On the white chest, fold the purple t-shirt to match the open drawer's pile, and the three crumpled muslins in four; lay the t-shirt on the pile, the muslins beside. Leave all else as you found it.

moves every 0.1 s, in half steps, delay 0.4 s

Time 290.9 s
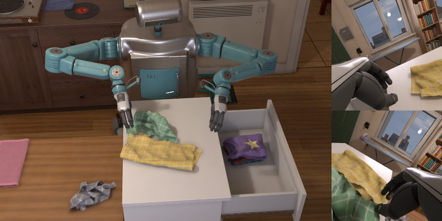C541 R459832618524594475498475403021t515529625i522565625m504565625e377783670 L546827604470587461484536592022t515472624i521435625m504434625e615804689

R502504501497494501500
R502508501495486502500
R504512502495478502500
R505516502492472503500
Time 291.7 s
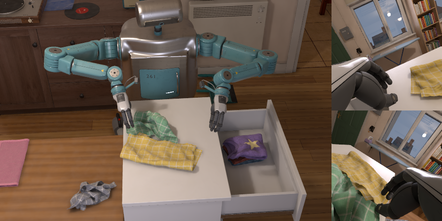C541 R459833618525593475507473404021t515529625i522565625m504565625e375785672 L546827603470587461484536592022t515472624i521435625m504434625e615804689

R505516502490468502500e487508514
R505518502492470503500
R505518502494474504500
R504522502494478504500
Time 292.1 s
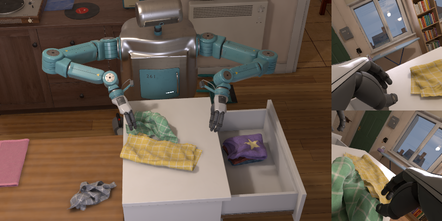C541 R461837619528593475529467410021t515529625i522565625m504565625e371789674 L546827604470587461484536592022t515472624i521435625m504434625e615804689

R503524503496486500500
R502524510
R502514521500500500500
R502506529
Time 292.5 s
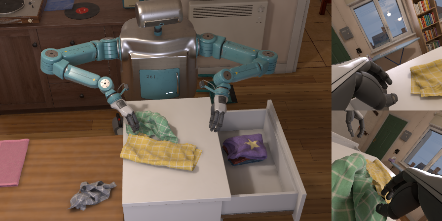C541 R462841619531592476548463420021t515529625i522565625m504565625e369791677 L546827603470587461484536592022t515472624i521435625m504434625e615805689

R503502532t500498500
R505502533t500497500
R504502535
R504502535t499496501
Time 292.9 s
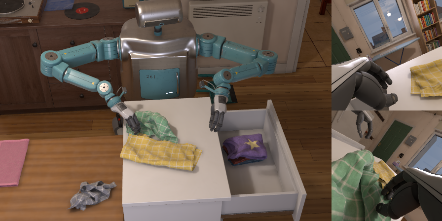C541 R463845620532592476553462424020t515530624i522565625m504565625e368794677 L546827603470587461484536592022t515472624i521435625m504434625e615805689

R504500535
R503498528500498500500
R498488514499496497500t500496501
R493478497495496496500e490488517
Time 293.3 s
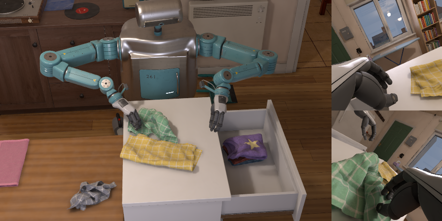C541 R463845628532592476553462424020t515530624i522565625m504565625e366795679 L546827603470587461484536592022t515472624i521435625m504434625e615805689

R490472489492496494500t500499500
R489470484492494494500t500501500
R489468486494494495500t500502500
R490470487494494495500
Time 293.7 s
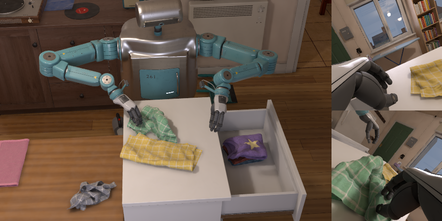C541 R464844634532592476554462425022t515528625i522565625m504565625e365796681 L546827604470587461484536592022t515472624i521435625m504434625e615805689

R491478490495496496500
R493484490495498498500
R495490496496498498500
R500496500
